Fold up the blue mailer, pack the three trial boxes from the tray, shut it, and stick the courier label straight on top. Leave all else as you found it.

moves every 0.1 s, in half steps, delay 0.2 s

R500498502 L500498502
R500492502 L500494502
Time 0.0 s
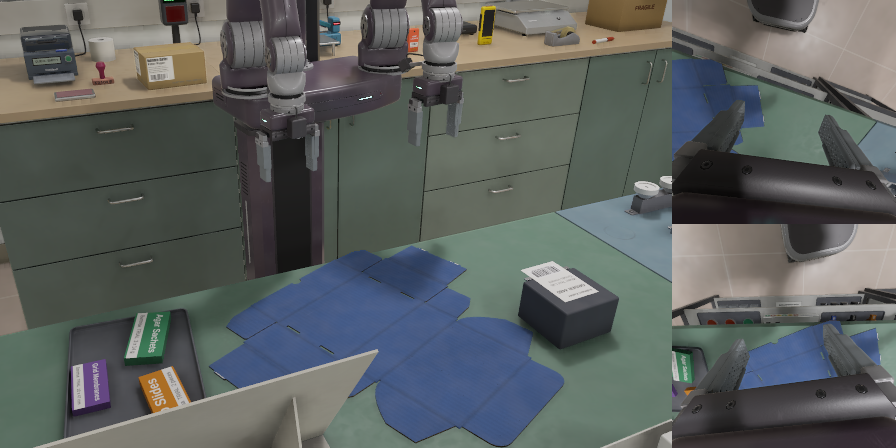C528 R479623543500600501584500554094e467504573 L554613568500600499584500554094e543507616

R500480502e500482500 L500480502e500482500
R500464502e500466498 L500464502e500464500
R500452502e500456502 L499452504e500456502
R500450502e499456506 L499452504e499456504
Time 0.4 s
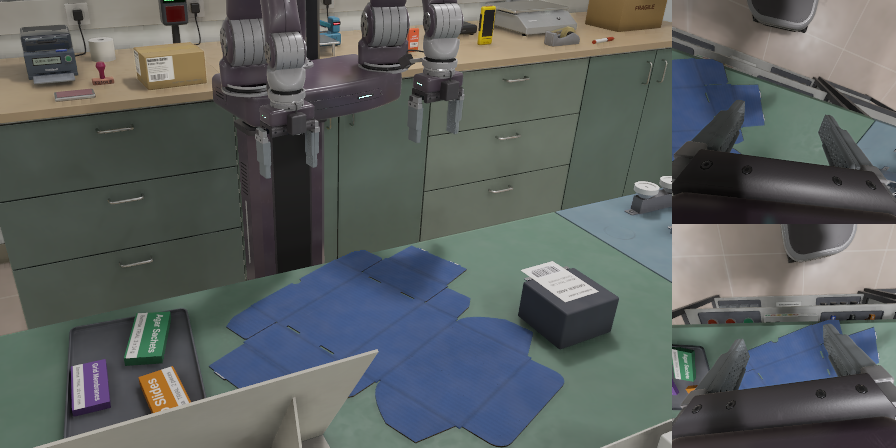C528 R479618543500600501584500554094e467500574 L554609567500600499584500554094e543503616

R499452504e499456504 L500452502e500458502
R499458504e500460500 L500456502e500460500
R500462502e503462496 L500460502e500460498
R500468500e504464491 L500468502e501464494
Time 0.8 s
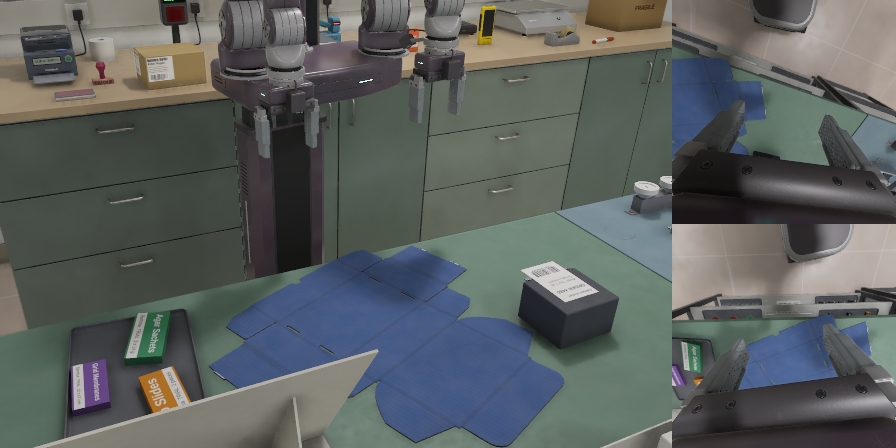C528 R479608543500600501584500554094e466490575 L554599568500600499584500554094e543494617

R500482502e504478489 L500482502e501476492
hold
hold
hold
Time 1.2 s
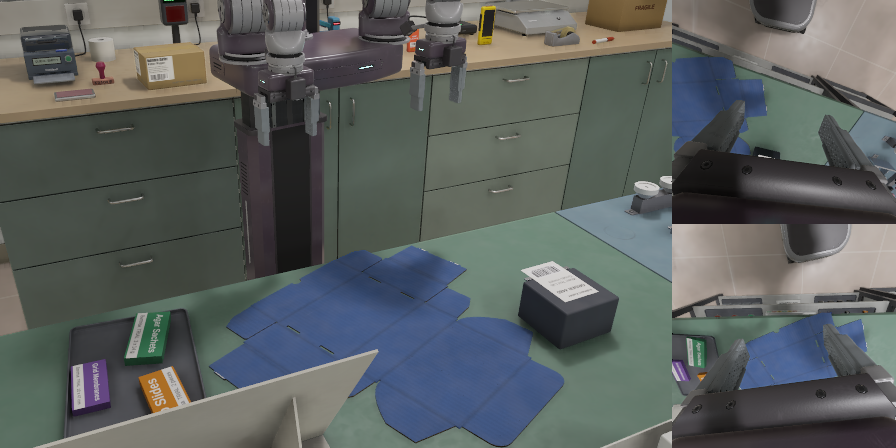C528 R479604542500600501584500554094e467485573 L554595567500600500584500554094e543488616

hold
hold
B503496498
B510487493
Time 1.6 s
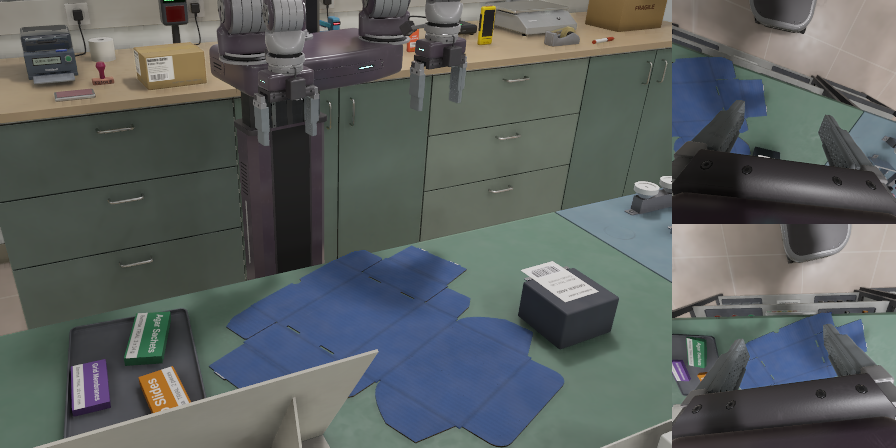C528 R479604543500600501584500554094e467485573 L554594568500600500584500554094e543488616

B518476486
B525466480
B531458475
B534453473
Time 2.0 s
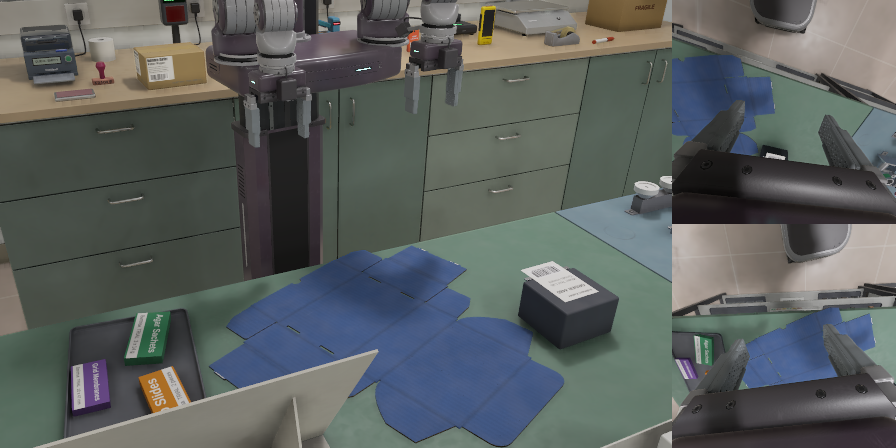C528 R471603533500600500586500551094e460485563 L547594555500600499586501551094e537488602

B536451472
B534454474
B530459476
B525466480
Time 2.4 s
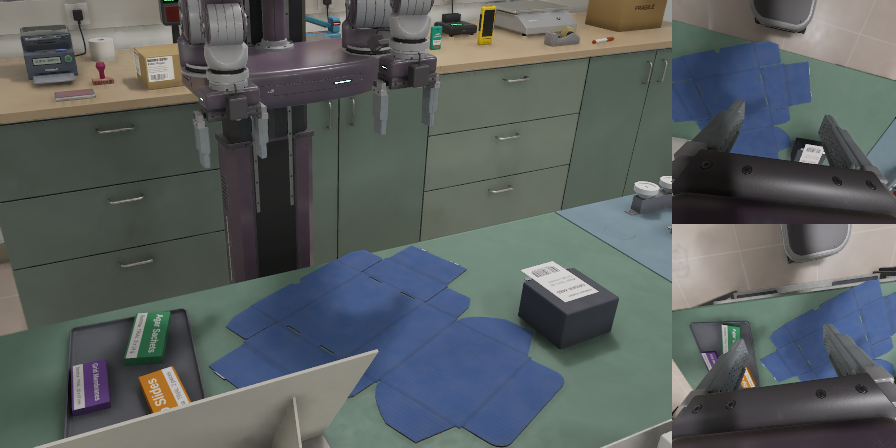C528 R452604509500600501590499544094e444485542 L530595525500600500590500544094e524488575

B518476486
R505496507 L505498507 B509488493
hold
hold
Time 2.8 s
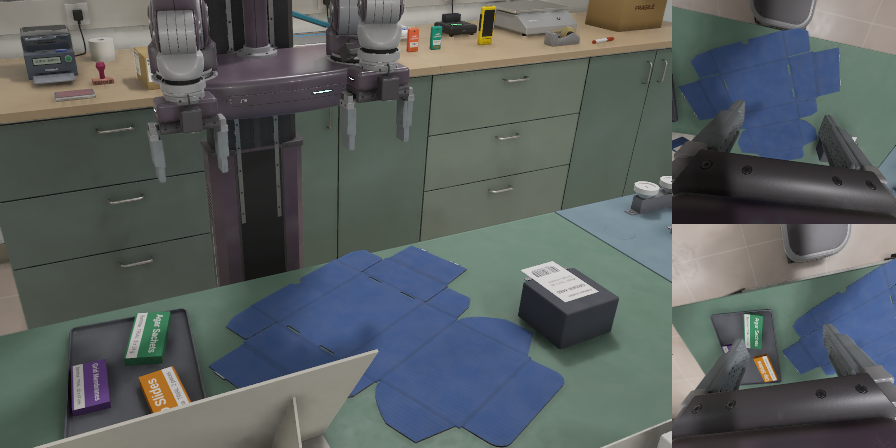C528 R441604498500600501592499539094e434485531 L519595510500600500592500540094e516488561

hold
hold
hold
hold
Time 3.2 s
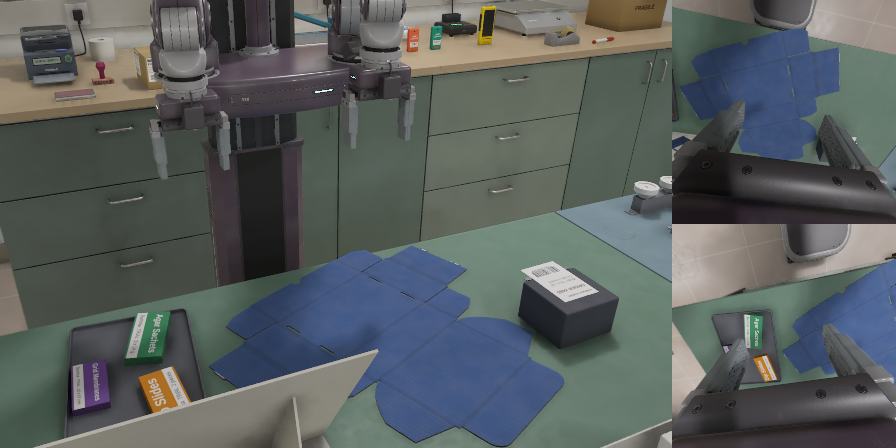C528 R442604500500600501592500540094e435485531 L520594512500600499592500540094e517488561

hold
hold
hold
R504502499500498500460 L502504502500498500460
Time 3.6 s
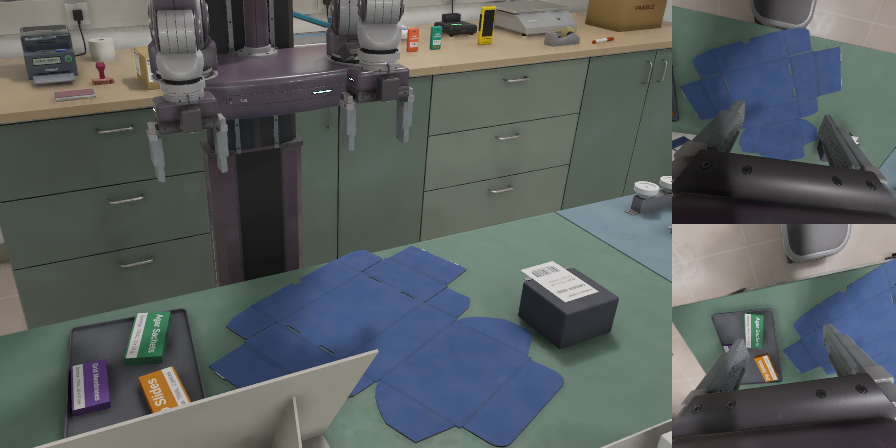C528 R441604499500600501592500539094e435485531 L520594511500600500592500540094e516488561

R524526478500494500460 L511532506500494500460
R544552457500488500460 L521562510500488500460
R556564449500484500460 L526574513500484500460
R556564447498482500460 L528574513500484500460
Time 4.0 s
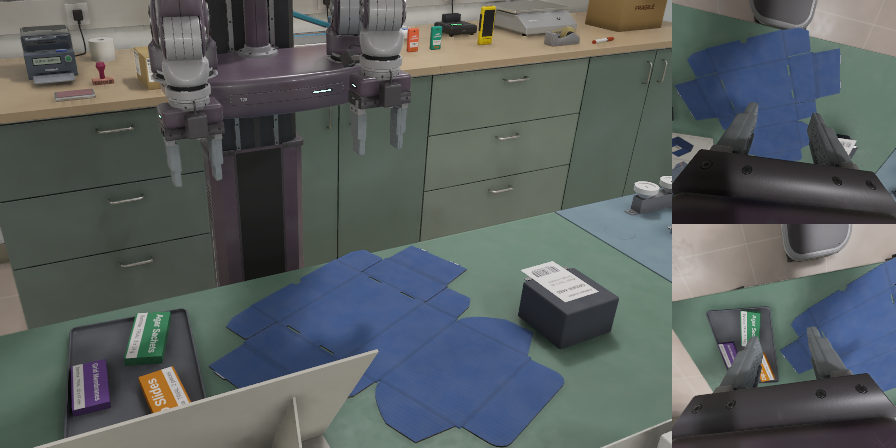C528 R446610494500600501590500544048e439490524 L522602512500600500590500544054e518492557

R556562449498482500482 L526576515498484500460
R556562451498484498500 L523574517498484500486
R556564449496484497500 L523574517500484500500
R556564447496484499500 L526574515500484500500
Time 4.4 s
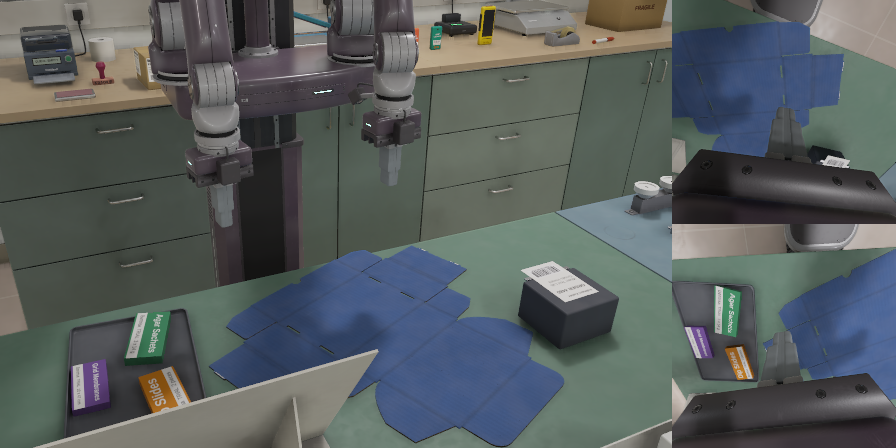C528 R459624483499600502584500555000e448504511 L528619515500600500584500555000e522501549

R556562447498484500500 L526574513498484500500
R556564449498482498500 L526576515498484500500
R556564449498482498500 L524576515500484498500
R554564449498484500500 L524576515500484498500
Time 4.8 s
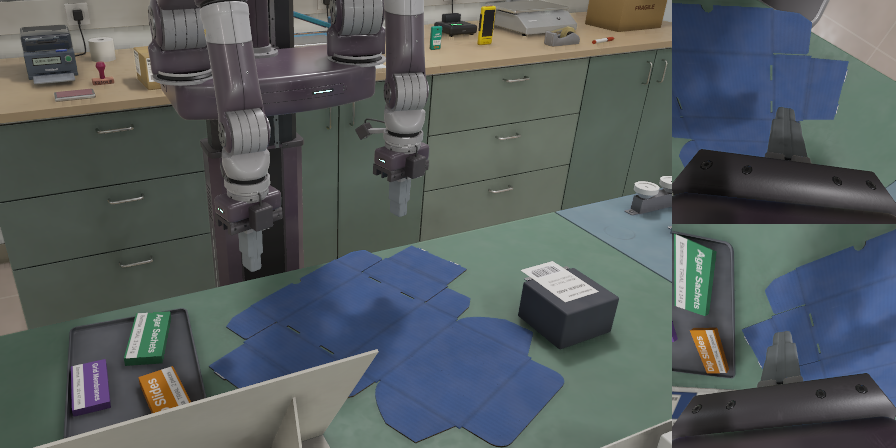C528 R471638471499600501576500565000e456521503 L533636517499600500576501565000e528513542

R547568456496486499500 L520578512498486500500
R534574468496490497500 L515580509498490500500
R519580483498494498500 L509582506
R507580493 L503580505500498500500
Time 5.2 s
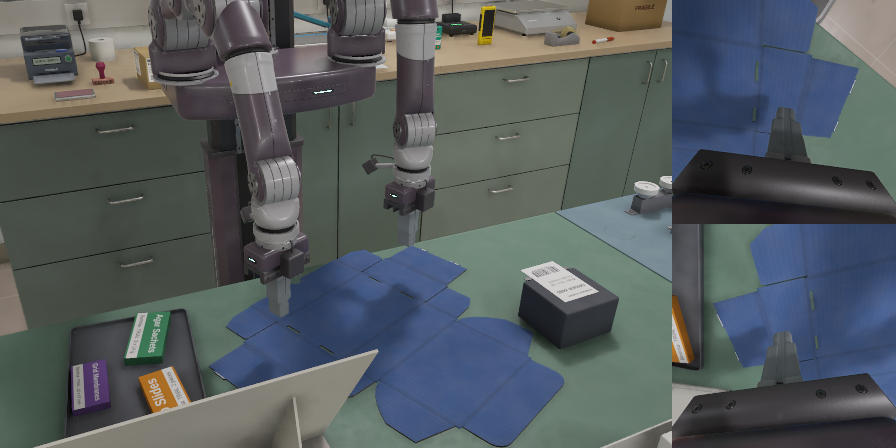C528 R481654462499600501569500572000e462540498 L538654519500600500569500572000e533529536

R502564500 L500562502
R500540502 L498538502
R500516502 L498516502
hold
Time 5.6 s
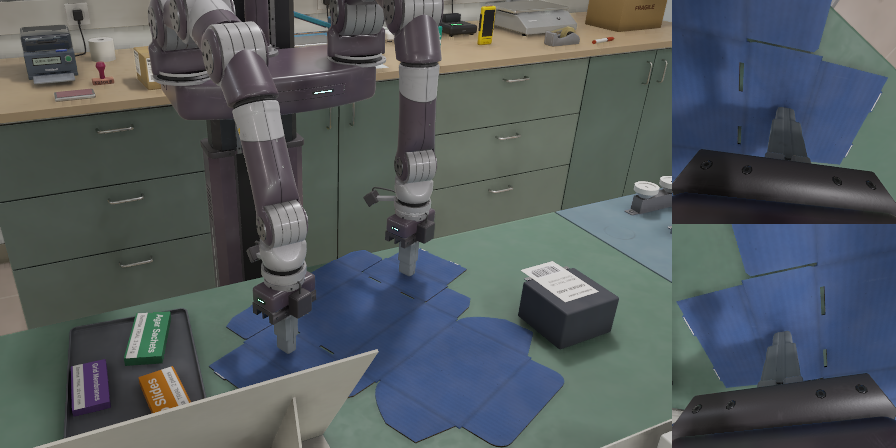C528 R482668461500600501569500573000e463554497 L538668520500600501568500573000e534542533

R500500500
hold
hold
R498502500 L500502502
R498504500 L500506502
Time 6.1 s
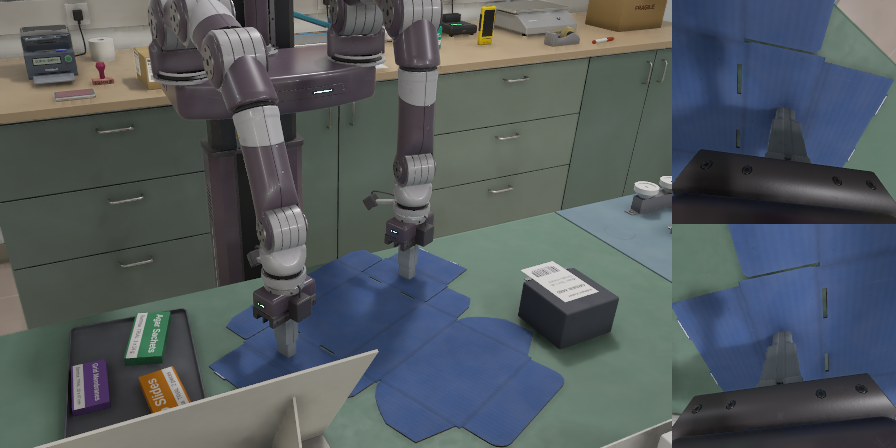C528 R482668461500600500569500573000e463555497 L538668520500600500568500573000e534542533

hold
hold
R500504524500508500500 L517504507500508500500
R502504547500516500500 L537504511500518500500
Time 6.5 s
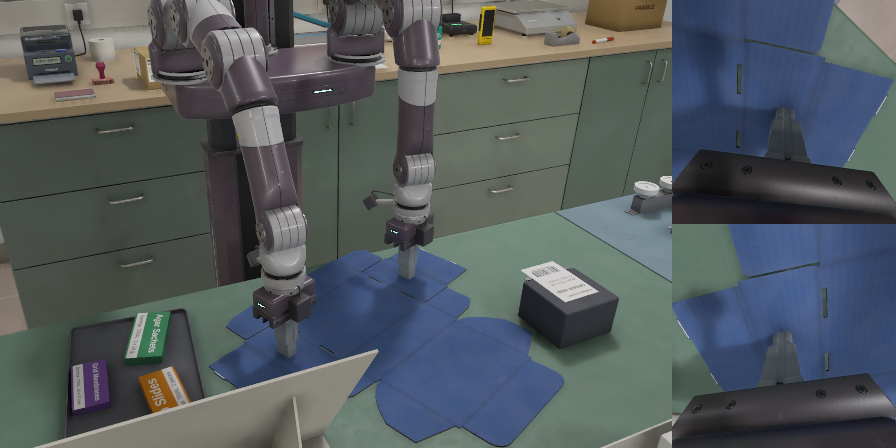C528 R482668461500600500569500573000e463555497 L538668520500600500568500573000e534543533

R503504562500520500500 L546504515500520500500
R506504564500520500500 L548502517500520500500
R509506561502520500500 L546504515500520500500
R509506561502520500500 L543502512502518500500
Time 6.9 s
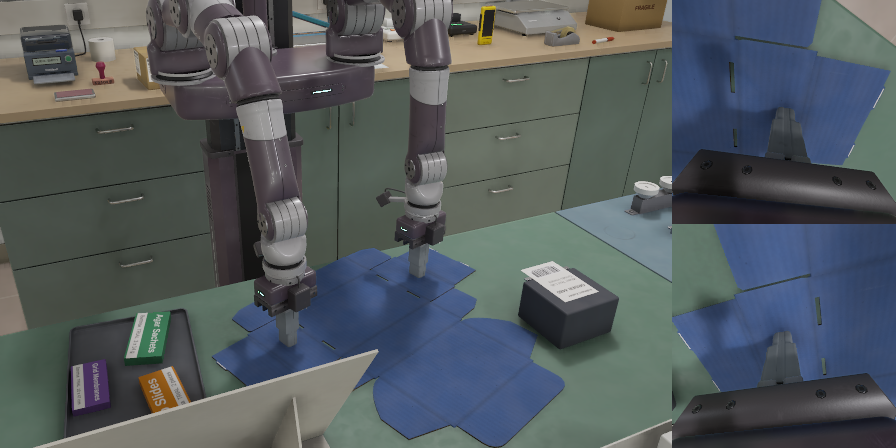C528 R483668471501600499578500563000e466550500 L547668522500600499578500563000e541543536

R509506563502518500500 L541502512502518500500
R511506561502518500500 L541504512500518500500
R511506561502518500500 L538504513500518500500
R513506561502518500500 L538504513500518500500
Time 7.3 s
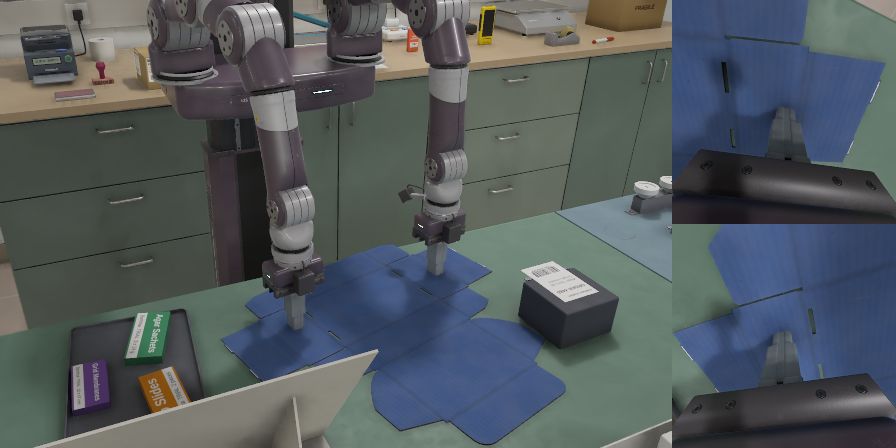C528 R485668482500600499586500551000e470546504 L555668524500600500586501551000e548543539

R513506559502516500500 L538504513500516500500
R515506554502514500500 L537504511500514498500
R508506536502510500500 L523504508
L509504504502502500500
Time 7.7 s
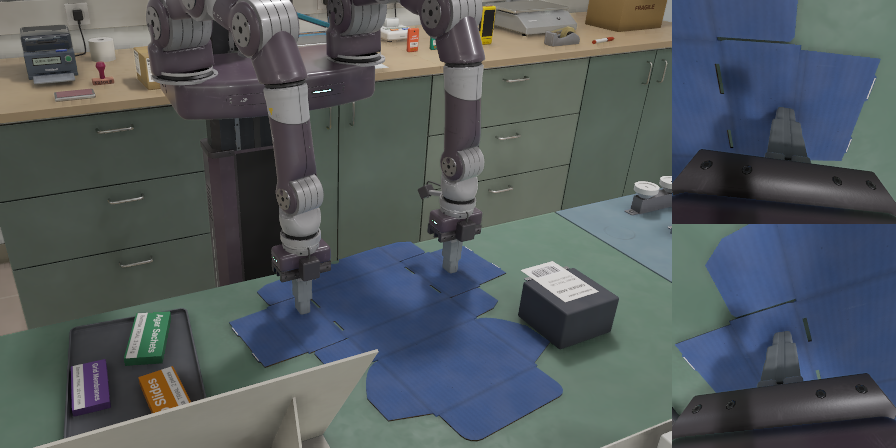C528 R488668494500600500591500541000e475544509 L563668526500600499592500540000e554543542

hold
hold
R499504516 L504502501
R499504530 L508502501
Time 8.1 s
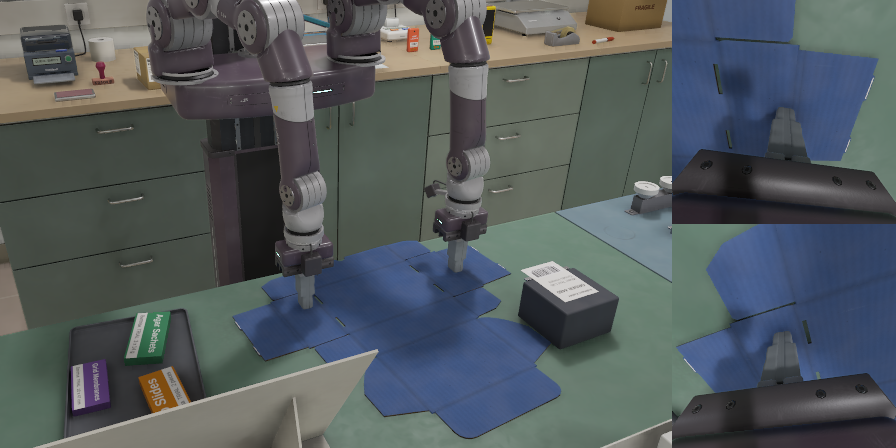C528 R488668495500600500592500539000e476544510 L564668526500600500592500539000e554544542

R499506536 L512504500
R497506536 L512504500
R499506536 L514504501
R501506537 L516504503
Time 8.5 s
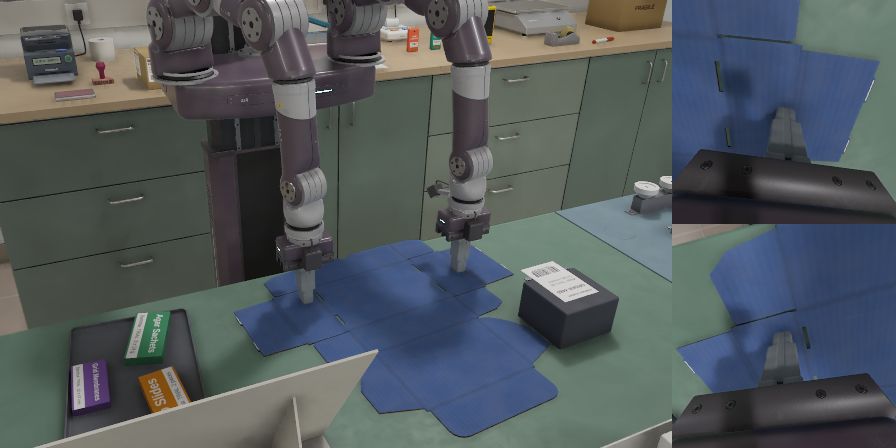C528 R488668501500600500592500539000e478543512 L566668526500600500592500539000e555544543

R506506532 L518504503
R506506534 L518504503
R504506523
hold
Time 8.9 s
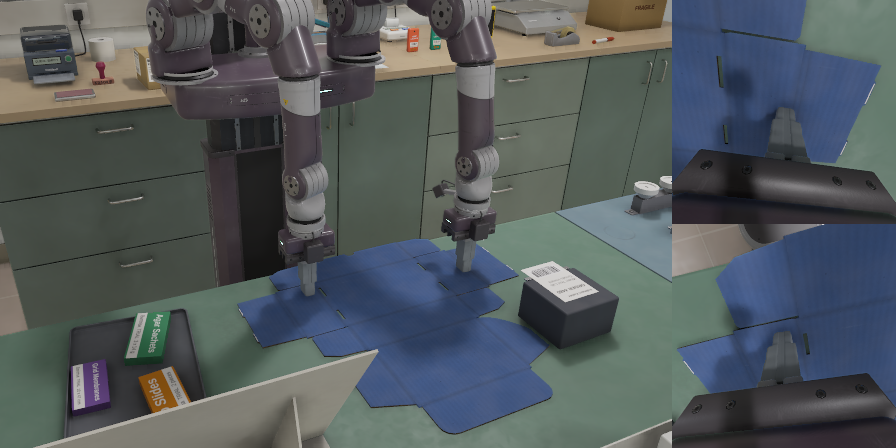C528 R489668507500600500592500539000e480542516 L569668527499600500592500539000e557544544

L502504502
hold
R496500501 L504498503
R482478489 L515476509
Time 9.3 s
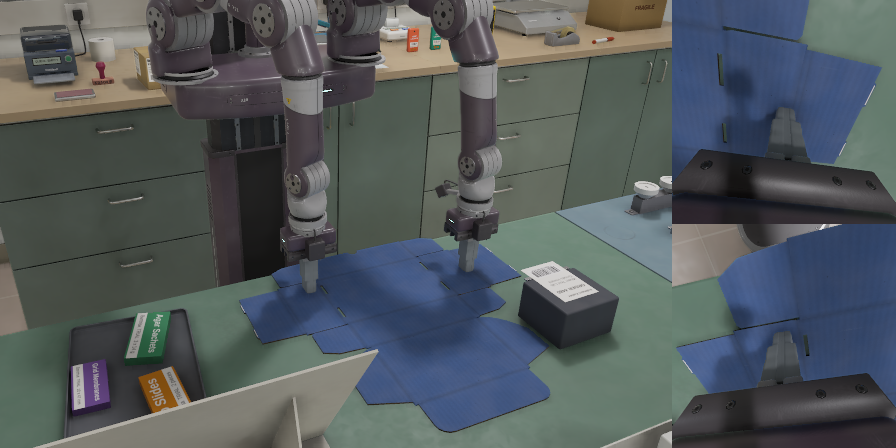C528 R489668508500600500592500539000e481542516 L570668527500600500592500539000e558544544

R465456471 L526454515
R444458451 L539458521
R426476438 L550476527
R421486431 L555486531
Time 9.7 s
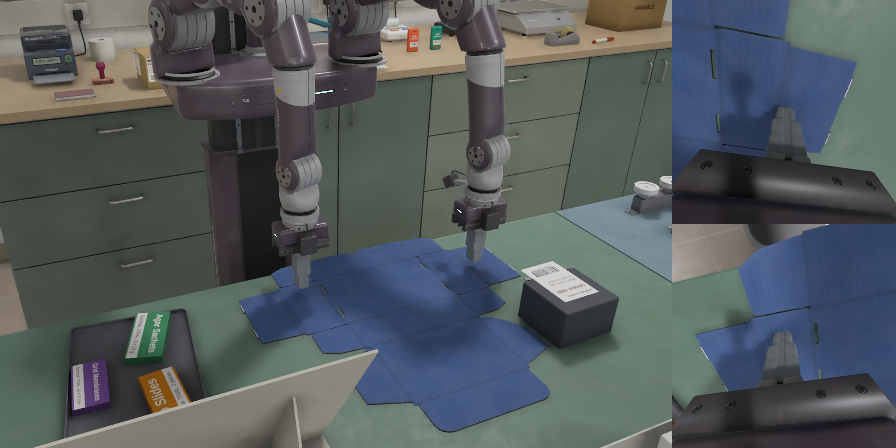C528 R482662502500600500592500539000e474536512 L576662530500600500592500539000e561538548

R422486427 L559488531
R420486426 L559488531
R425488433 L551488530
R451492458 L531492518
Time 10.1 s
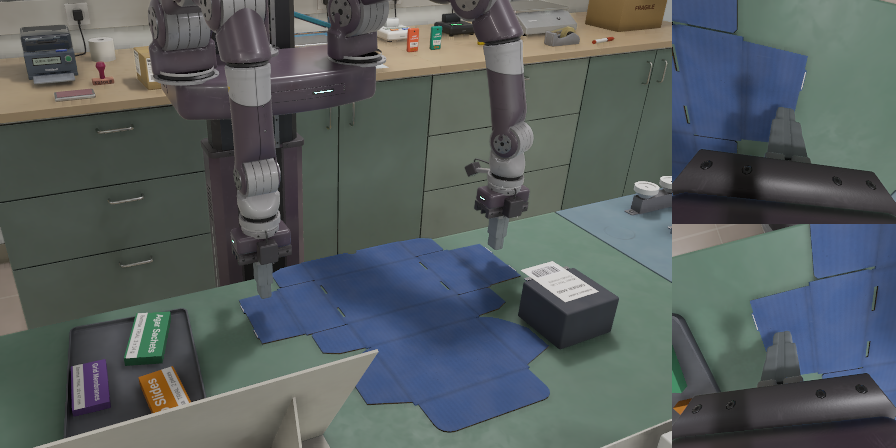C528 R466659487500600501592499539000e458534501 L589659537499600500592501539000e569537555

L511496506
hold
hold
hold
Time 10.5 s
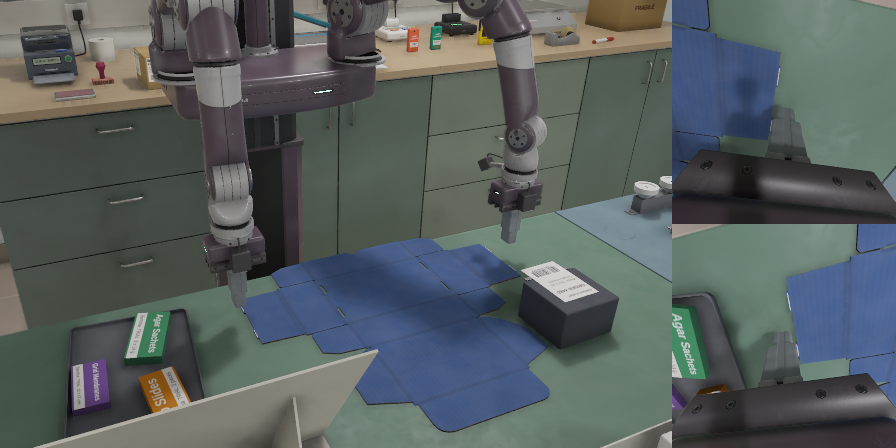C528 R460658482500600501592500539000e453533499 L593658539500600500592500539000e571537557

hold
L496498501
R498498502 L493496503
hold
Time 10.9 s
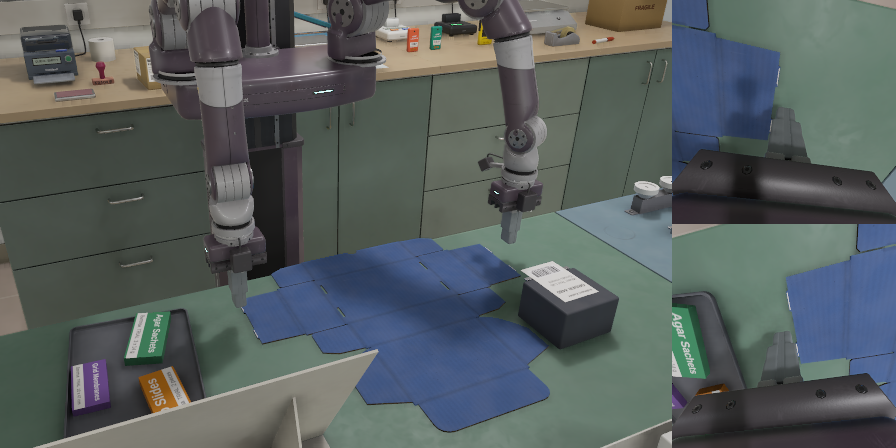C528 R460658482500600500592500539000e453533499 L593658539500600500592500539000e571537557

hold
L500498500498500500500
hold
R498514502 L498514500
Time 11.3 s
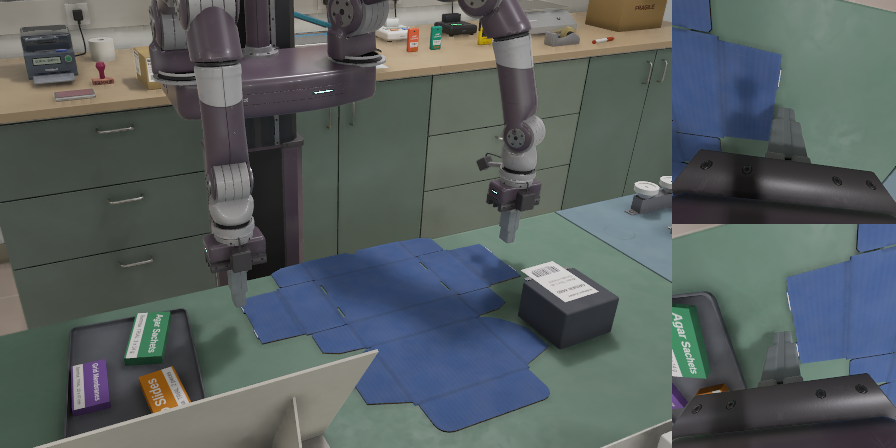C528 R460658482500600500592500539000e453533499 L593658539500600500592500539000e571537557

R500542502 L496540499
R502552502 L496552501
R502542502 L498542502
R499526504 L498524502
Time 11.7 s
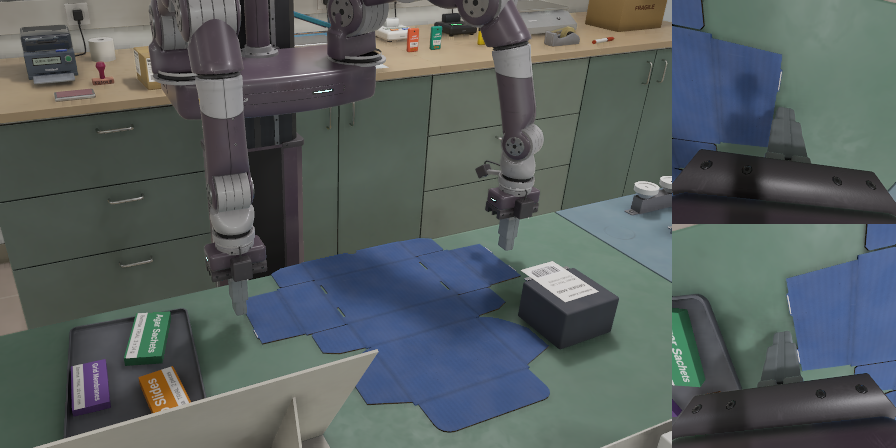C528 R460665482500600501592500539000e454540497 L592665539500600500592500539000e572544556

L498508502
R498500502
hold
hold
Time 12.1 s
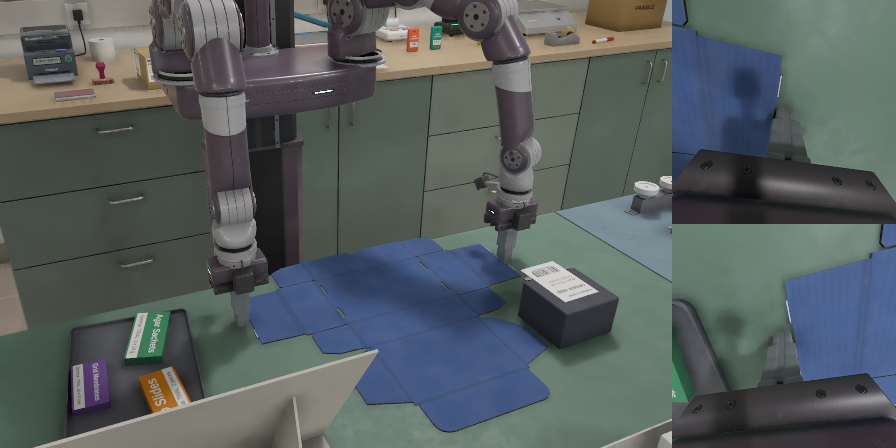C528 R460669482500600500592500539000e454543497 L592669539500600500592500539000e572547556

R500502502 L500500502
R500504502 L500502502
L498502502
hold
